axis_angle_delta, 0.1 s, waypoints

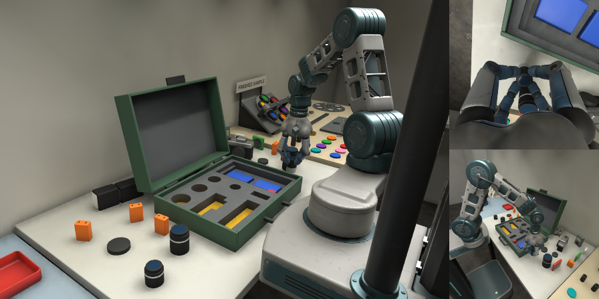R 336 -368 88, 0 0 -100, 91 -41 0, 28, tips 0 -23 157, 24 0 157, 0 24 157, -23 0 157. Base. Camera -92 680 563, 53 -76 -38, -81 -58 4

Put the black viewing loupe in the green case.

position: 1.1 2.9 3.7; rotation: 0.03 0.90 -0.43 0.6; gripper: 1.3; thumb: 0.0 0.9 -0.4; index: -1.4 0.0 -0.6; middle: 0.0 -1.5 -0.7; ring: 1.4 0.0 -0.7
base: 0.0 0.0 0.0
